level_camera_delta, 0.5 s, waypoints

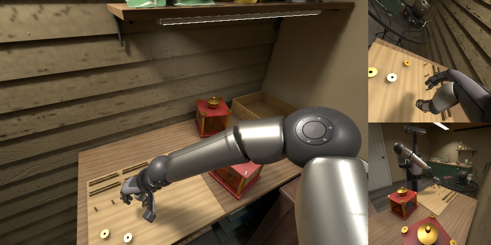R -146 502 252, 0 100 0, -96 0 28, 36, tips 13 15 105, 20 63 106, 6 63 105, -8 34 55. Base. Camera 594, 0 61 79, 100 0 0

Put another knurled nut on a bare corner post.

R408541438500437500499t500500500i500500500m500500501r500500500 B500500500
